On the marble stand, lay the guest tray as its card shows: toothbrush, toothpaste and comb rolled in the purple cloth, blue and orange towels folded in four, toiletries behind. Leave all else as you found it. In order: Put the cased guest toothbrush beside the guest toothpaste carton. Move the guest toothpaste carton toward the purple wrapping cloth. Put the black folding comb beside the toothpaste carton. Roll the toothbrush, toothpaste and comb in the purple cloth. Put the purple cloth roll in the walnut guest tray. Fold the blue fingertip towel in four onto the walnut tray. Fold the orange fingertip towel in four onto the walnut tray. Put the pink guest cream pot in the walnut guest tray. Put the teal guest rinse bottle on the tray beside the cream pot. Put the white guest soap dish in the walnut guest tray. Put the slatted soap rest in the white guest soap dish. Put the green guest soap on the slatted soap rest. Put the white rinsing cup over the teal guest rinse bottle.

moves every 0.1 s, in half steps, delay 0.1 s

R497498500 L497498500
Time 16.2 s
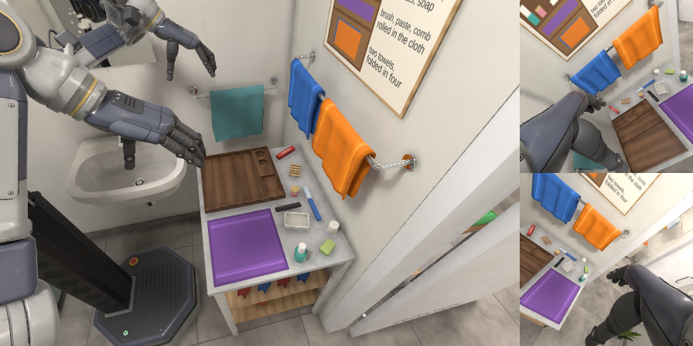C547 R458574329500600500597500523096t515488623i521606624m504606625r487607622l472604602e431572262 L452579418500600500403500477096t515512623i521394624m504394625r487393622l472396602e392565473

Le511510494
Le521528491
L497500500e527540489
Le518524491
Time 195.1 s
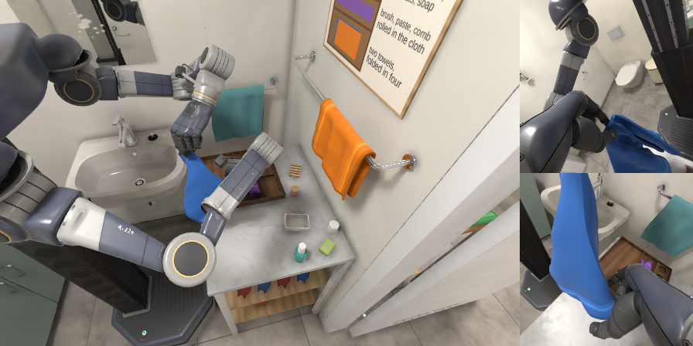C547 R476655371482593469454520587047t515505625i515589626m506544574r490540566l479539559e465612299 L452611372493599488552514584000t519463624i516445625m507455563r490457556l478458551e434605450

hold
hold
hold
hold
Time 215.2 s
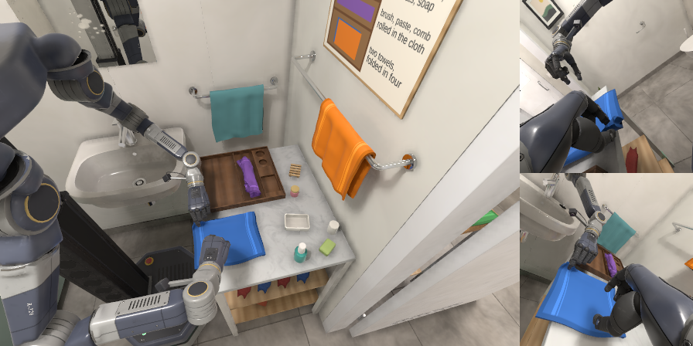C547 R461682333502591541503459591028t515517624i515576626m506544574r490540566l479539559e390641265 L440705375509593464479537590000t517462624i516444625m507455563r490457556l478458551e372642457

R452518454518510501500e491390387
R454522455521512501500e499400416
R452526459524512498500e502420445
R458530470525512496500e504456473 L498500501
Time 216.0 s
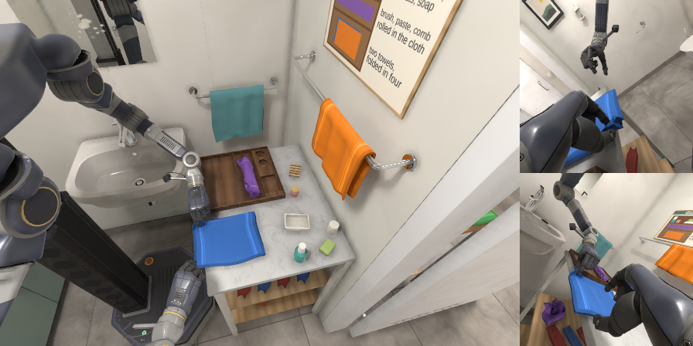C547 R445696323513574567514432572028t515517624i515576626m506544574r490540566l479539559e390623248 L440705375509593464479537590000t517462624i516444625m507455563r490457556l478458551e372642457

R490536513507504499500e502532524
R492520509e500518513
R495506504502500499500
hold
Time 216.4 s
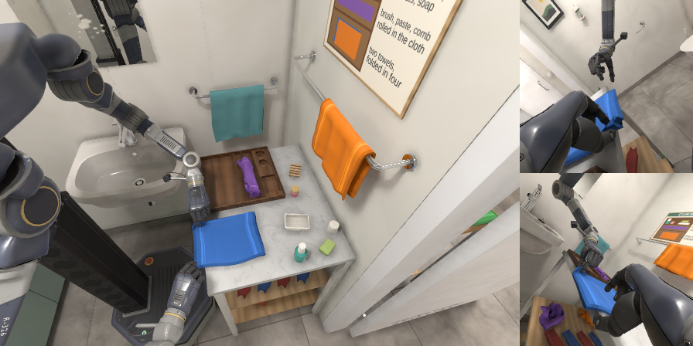C547 R444701325514571569515429569028t515517624i515576626m506544574r490540566l479539559e390628251 L440705375509593464479537590000t517462624i516444625m507455563r490457556l478458551e372642457

hold
hold
R500506503
R501514504
R502522509
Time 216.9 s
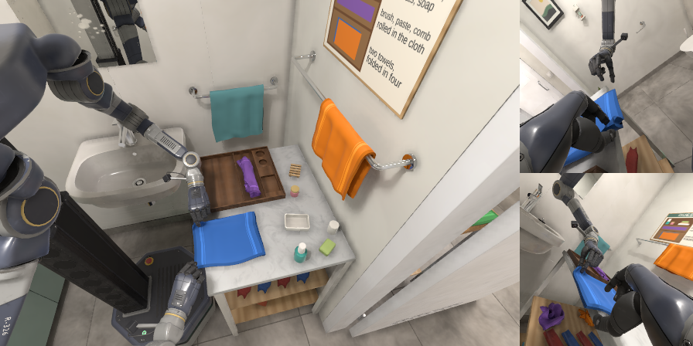C547 R444702325514571569515429569028t515517624i515576626m506544574r490540566l479539559e390629252 L440705375509593464479537590000t517462624i516444625m507455563r490457556l478458551e372642457

R503526513e499526524
R501526517
R502524522
R502518524
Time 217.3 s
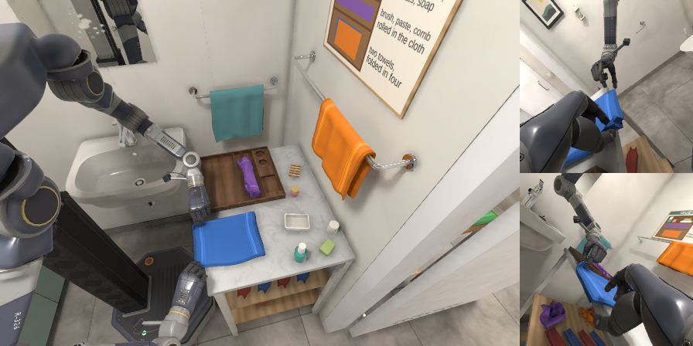C547 R445708329514571569515429569028t515517624i515576626m506544574r490540566l479539559e391634257 L440705375509593464479537590000t517462624i516444625m507455563r490457556l478458551e372642457

R501512527
R500508528
R498506530
R497502525
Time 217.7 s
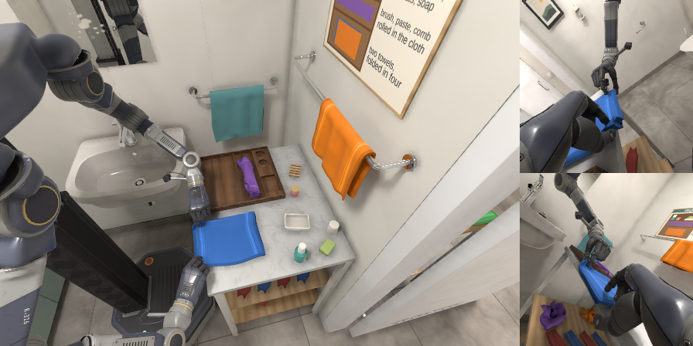C547 R446710335514571569515429569028t515517624i515576626m506544574r490540566l479539559e392637260 L440705375509593464479537590000t517462624i516444625m507455563r490457556l478458551e372642457

R498500520
R498500510
hold
hold
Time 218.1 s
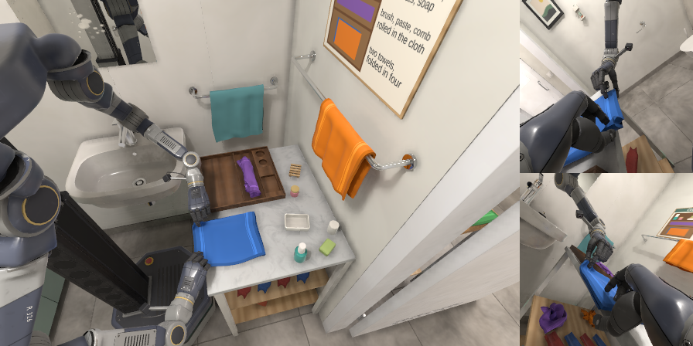C547 R445711338514571569514429569028t515517624i515576626m506544574r490540566l479539559e392638261 L440705375509593464479537590000t517462624i516444625m507455563r490457556l478458551e372642457

Rt500505500i500495500
Ri500494500
Rt500505500
Rt500504500i500494500
Rt500504500i500494500
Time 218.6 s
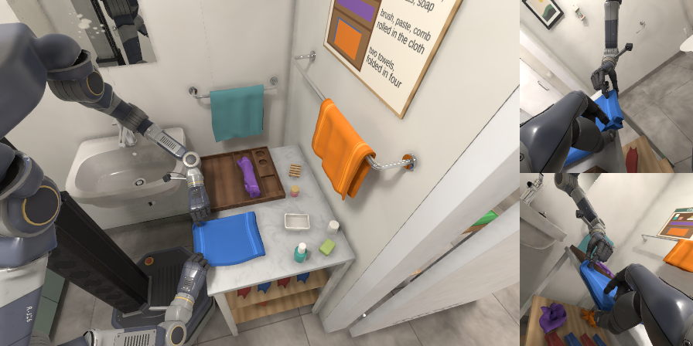C547 R445711338514571569515429569020t515522624i515571626m506544574r490540566l479539559e392638261 L440705375509593464479537590000t517462624i516444625m507455563r490457556l478458551e372642457

Ri500494500
Rt500504500i500494500
Rt500504500i501493500
Rt500504500i501493500
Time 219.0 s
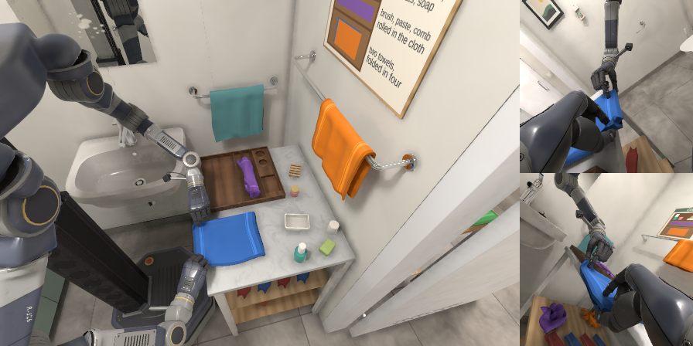C547 R445711338514571569514429569012t515527624i515564626m506544574r490540566l479539559e392638261 L440705375509593464479537590000t517462624i516444625m507455563r490457556l478458551e372642457

Rt500504500i501492499
Rt500504500i501492499
Rt500504500i501492499
Rt500504500
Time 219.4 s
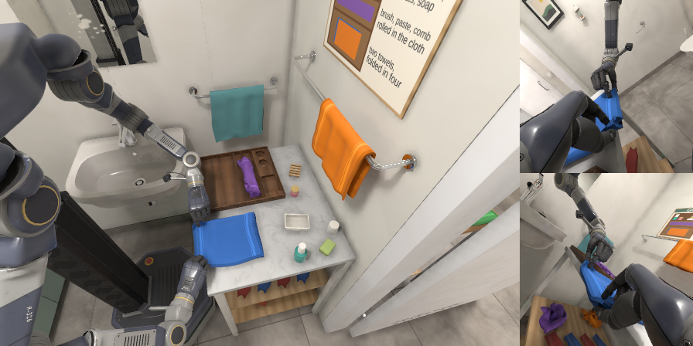C547 R445710338514571569514429569005t515531624i516558626m506544574r490540566l479539559e392638261 L440705375509593464479537590000t517462624i516444625m507455563r490457556l478458551e372642457

Rt500505500i501493499
Rt500505500i501493499
Rt500506500i501493499
Rt500506500i500497499
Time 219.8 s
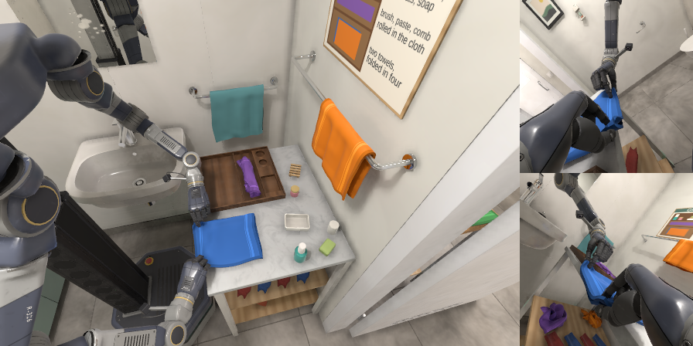C547 R445711338514571569514429569000t515534625i517555627m506544574r490540566l479539559e392638261 L440705375509593464479537590000t517462624i516444625m507455563r490457556l478458551e372642457

Rt500507499
Rt500509499
Rt500507498i501493498
Rt501511496i502488496m500500498r500500498l500500499
Rt501513495i502486495m500500497r500500497l501500497
Rt501513496m500500497
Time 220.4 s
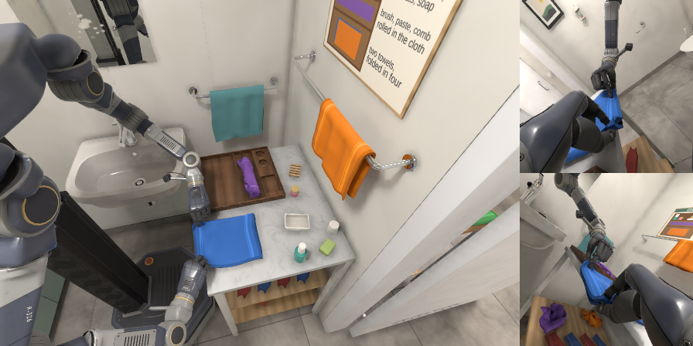C547 R445711338514571569514429569000t515536625i517553626m506544572r490540564l479539558e392638261 L440705375509593464479537590000t517462624i516444625m507455563r490457556l478458551e372642457

Rm500500497r500500497l501501497
Rm500500497r500500497l501500497
Rm500500497
Rm500500497r500500497l500500498
R500498500t501515495i502487495m500500497l500500498
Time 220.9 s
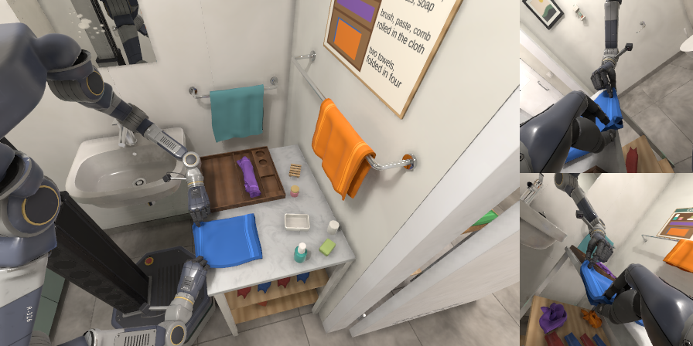C547 R445711338514571569514429569000t515536625i516552626m506544568r490540560l479539554e392638261 L440705375509593464479537590000t517462624i516444625m507455563r490457556l478458551e372642457

R500492500498502501500t501516495i503485495m500500497r500501497 L498494501500498500500
R503486500496502501500t501517495m500500497l500501498 L501488502501494502500e502492512
R504478502493504503500 L503482503503492503500e503488516
R505470503494506505500m500501498r500501499e496476475 L503478503503490503500e501486517
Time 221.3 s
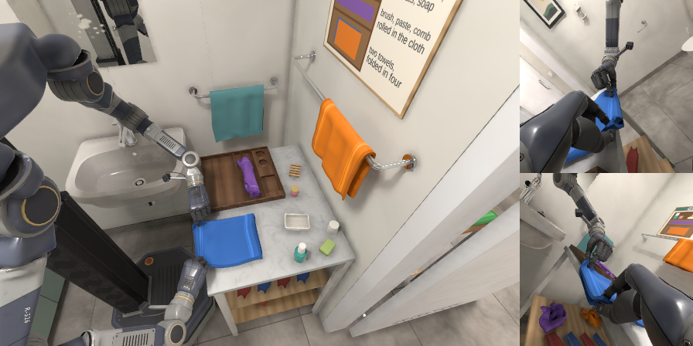C547 R446709338514572567516431571000t517536625i519553626m507544564r490541557l479540552e391636258 L440703375509593464476537590000t517462624i516444625m507455563r490457556l478458551e373641459

R505464503492506506500l500501499 L503474503501488504500e499484518
R507460505492506506500r500501499 L504472502501486504500
R508460504492508506500r499501499l500501499 L505470503503486503500
R508462504492508506500r499501499 L505470503503486503500
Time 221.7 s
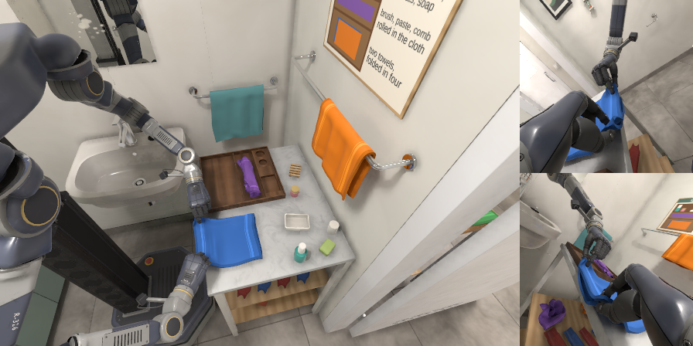C547 R448701339514577562523436574000t517537625i520553626m507545563r490542557l478541551e390630253 L442698375509594467466535588000t516462624i516444625m507455563r490457556l478458551e373637463

R508464504492506506500r500502499 L504472505502488506500
R507466502494506505500 L503476503502488506500
R504474502495504504500r500501500e509478482 L504482502503490503500
R501482502497502503500 L501486502501494502500
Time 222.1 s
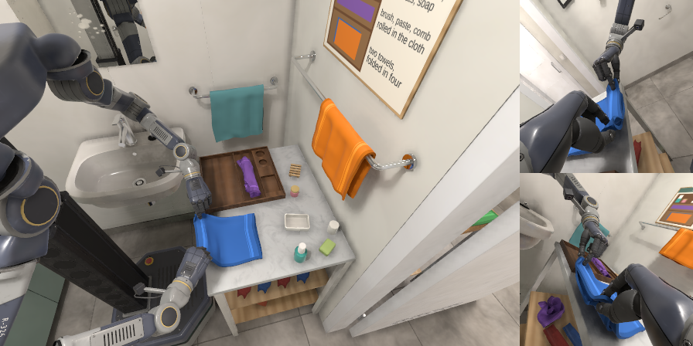C547 R450694339513581557529442576000t517537625i520553626m507545563r490543556l478542550e391624248 L443692376508595469457531585000t516462624i516444625m507455563r490457556l478458551e374635466

R501490502498502501500
R500496500
R497498500499500498500
hold
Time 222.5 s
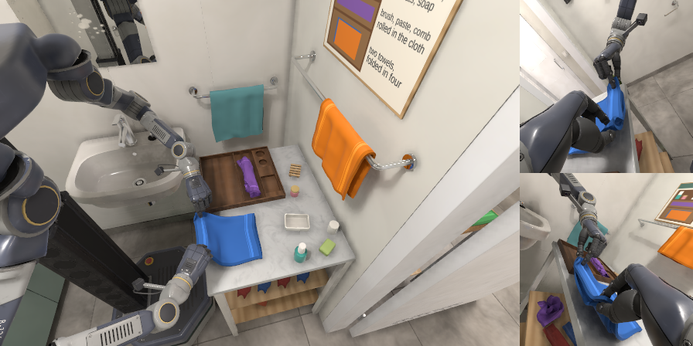C547 R450692339513582556531443576000t517537625i520553626m507545563r490543556l478542550e391623248 L443691376509595469455531584000t516462624i516444625m507455563r490457556l478458551e374634466

hold
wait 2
L497498503
hold
hold
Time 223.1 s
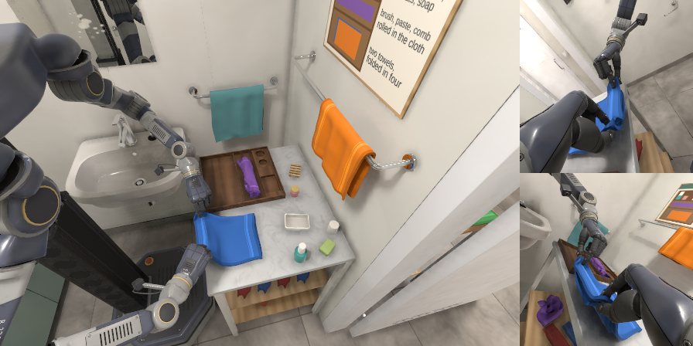C547 R450692339513582556530443576000t517537625i520553626m507545563r490543556l478542550e391623248 L443691376509595469455531584000t516462624i516444625m507455563r490457556l478458551e374634466

L498500501
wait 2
R506492501497498500500 L505492503501494502500
R515482503494496499500 L514484504503488503500
R525472506494494499500 L522474505503484507500
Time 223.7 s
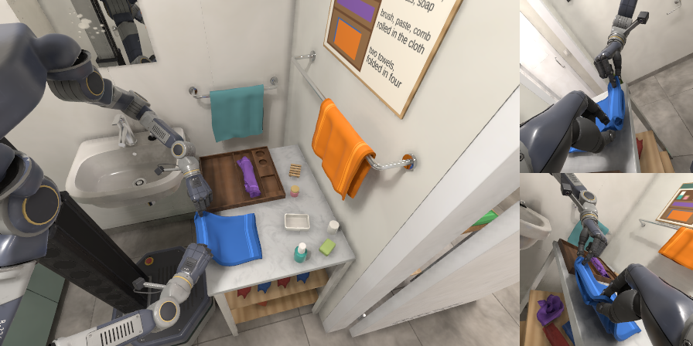C547 R452690340512583555529444578000t517537625i520553626m507545563r490543556l478542550e394622247 L445690377509595471451530582000t516462624i516444625m507455563r490457556l478458551e374634466

R532464508492492499500e542482489 L529466507503480510500
R537456511490492500500e545480489 L533458509503474510500
R538452513488494502500e551476490 L536456512504472512500
R538450513490496503500e556468490 L538454515504470512500
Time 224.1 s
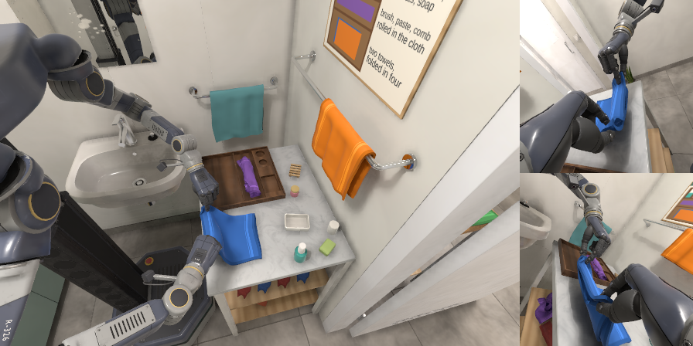C547 R460682342508587549525450583000t517537625i520553626m507545563r490543556l478542550e405617244 L452681379505596474435523573000t515462624i516444625m507455563r490457556l478458551e376637464

R538450513491498505500e559464493 L538452513502470512500
R537450514491498505500e560460495 L537452514500470513500
R538448513491500505500e562452497 L534452514500472513500
R536448512494502505500e564444500 L534450514499472511500
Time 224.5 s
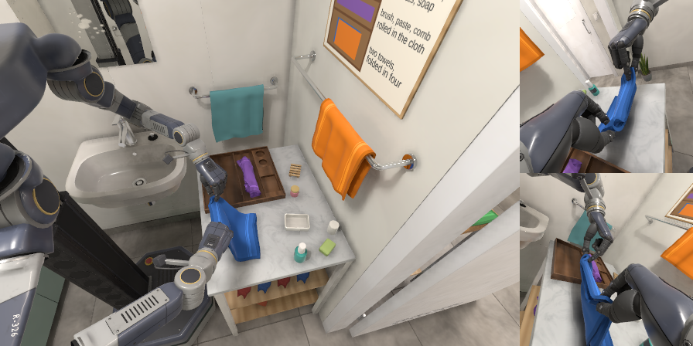C547 R469671345504590543526457587000t516537625i520553626m507545563r490543556l478542550e418608243 L461671382501597475419515556000t514462623i517444625m507455563r490457556l478458551e380641458

R534448514495504507500e561440502 L534448514499472511500
R534448514495506509500e553444506 L533448515497472513500
R533446515494508512500e549444509 L531448516496472511500
R531446516494512515500 L529448517496470511500
